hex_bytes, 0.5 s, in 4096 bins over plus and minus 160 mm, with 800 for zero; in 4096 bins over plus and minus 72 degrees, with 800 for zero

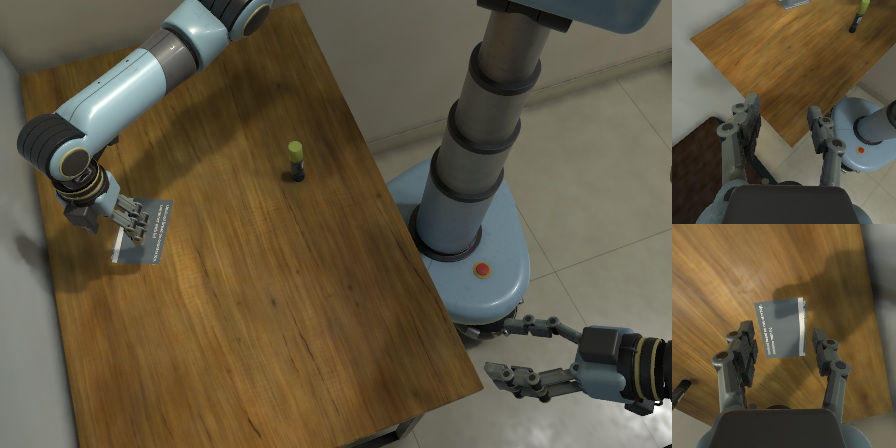R -350 835 419, 0 100 0, -99 0 12, 65. L 205 704 189, -75 60 28, 41 9 91, 56. Camera 1670, 0 89 46, 100 0 0

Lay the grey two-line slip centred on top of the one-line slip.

7FD80461380080080039F7FF7FB803800800800773
